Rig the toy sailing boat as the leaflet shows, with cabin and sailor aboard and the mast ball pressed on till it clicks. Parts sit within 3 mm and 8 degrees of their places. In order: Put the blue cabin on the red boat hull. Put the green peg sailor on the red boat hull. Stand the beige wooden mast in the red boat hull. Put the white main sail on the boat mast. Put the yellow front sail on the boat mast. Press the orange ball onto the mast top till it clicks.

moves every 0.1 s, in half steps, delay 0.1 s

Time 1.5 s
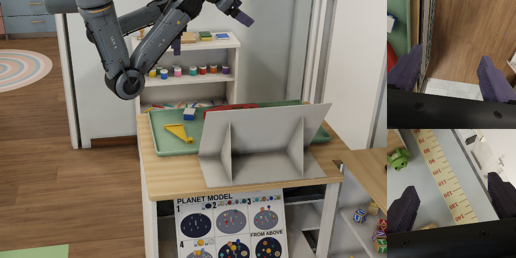C529 R541607646570556544469468589094e450641588 L482683764500600500483500598076e416643704

hold
hold
hold
B500500497
B499499491
B497499482
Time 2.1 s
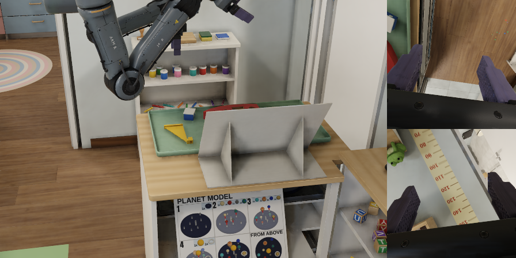C529 R541605646571554545469468589094e450641587 L483683764500600500483500599076e417643703

B495499472
R500500500 B494498463
B493497455
B491497447
B490497441
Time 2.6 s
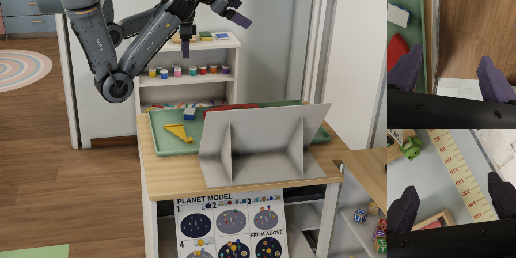C529 R539605627576554535481468593094e439641580 L496683751500600500497500600076e424643700

B489497435
B489497430
B488497426
B488496423
B487496421
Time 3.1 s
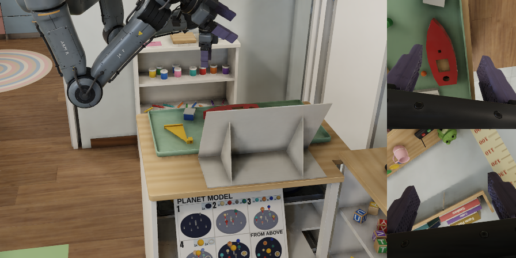C529 R526605592583554513506468594094e417641573 L518683723500600500523500597076e435643692

B487496420
B487496420
B487496422
B488497425
B489497429
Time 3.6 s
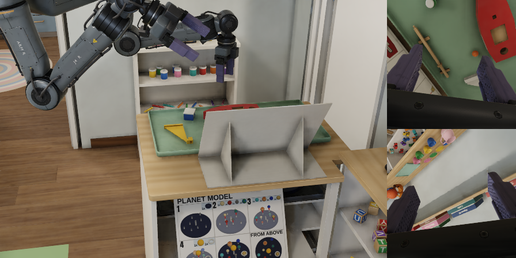C529 R501605556583554488534468588094e391641572 L532683684500600500551500586076e444643681

B489497434
B490497439
B491497445
B492497452
B494498460
